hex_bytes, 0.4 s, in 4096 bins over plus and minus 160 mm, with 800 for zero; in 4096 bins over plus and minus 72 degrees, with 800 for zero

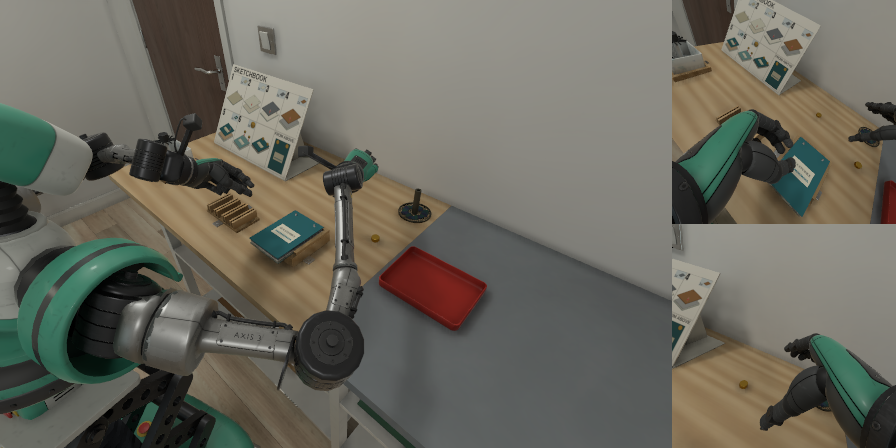R 28 485 790, -14 81 57, 54 -42 73, 96, tips 15 -12 123, 21 106 124, 4 104 125, -13 106 122, -28 104 102. L -209 453 684, 74 67 4, 21 -18 -96, 13, tips 15 -33 124, 24 -61 125, 6 -60 125, -10 -40 66, -22 -39 60. Base. Camera 638, 0 63 78, 100 1 0

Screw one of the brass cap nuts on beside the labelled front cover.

8008008008008008004208008008007BE7FC7FE8205395A481D4B855C85D4B264E800800800800800800DD9800800800800800800800800800800800800800800800800800800
